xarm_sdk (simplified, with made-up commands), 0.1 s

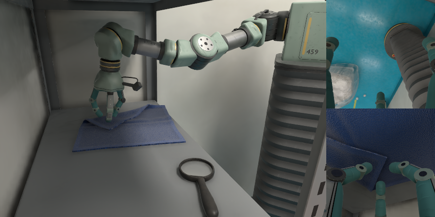R 558 -617 1005, 1 -15 -99, 96 -27 5, 34, tips 0 -25 147, 22 13 146, -22 13 147. L 418 141 1151, 0 0 -100, 0 -100 0, 142, tips 0 82 147, 71 -41 147, -71 -41 147. Camera 1093 -154 1275, -84 -42 -34, -44 90 0
right.set_servo_cartesian([557.8, -617.1, 1004.9, 177.1, 8.0, 74.2])
right.set_gripper_position(205)
right.move_thumb(0.0, -24.7, 146.6)
right.move_index(21.7, 12.7, 146.4)
right.move_middle(-22.1, 12.9, 146.8)
left.set_servo_cartesian([418.2, 141.1, 1151.5, -180.0, 0.1, 0.2])
left.set_gripper_position(850)
left.move_thumb(0.0, 82.0, 146.6)
left.move_index(71.1, -41.0, 146.5)
left.move_middle(-71.1, -41.0, 146.5)

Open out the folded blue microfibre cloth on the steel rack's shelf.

right.set_servo_cartesian([557.2, -619.2, 979.8, 176.2, 8.5, 71.5])
right.set_gripper_position(204)
right.move_thumb(0.0, -25.1, 147.2)
right.move_index(21.4, 12.7, 146.3)
right.move_middle(-21.4, 12.3, 146.1)
left.set_servo_cartesian([418.2, 140.9, 1151.4, -180.1, 0.1, 0.2])
